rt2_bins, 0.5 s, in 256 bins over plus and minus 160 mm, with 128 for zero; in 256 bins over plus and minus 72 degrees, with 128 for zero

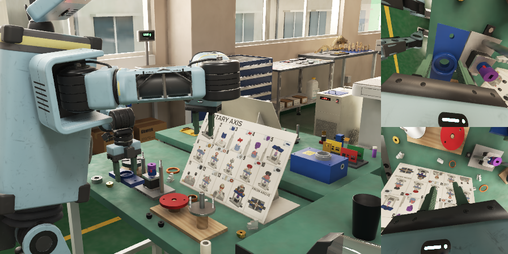R 453 -202 258, 1 0 -100, -42 91 0, 40. L 266 -1 90, 0 -2 -100, 100 1 0, 56. Base. Camera -389 -1135 643, 62 73 -28, 76 -65 -2

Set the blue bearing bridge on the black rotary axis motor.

0 128 128 128 128 128 128 162 128 129 183 129 128 126 149 128 128 128
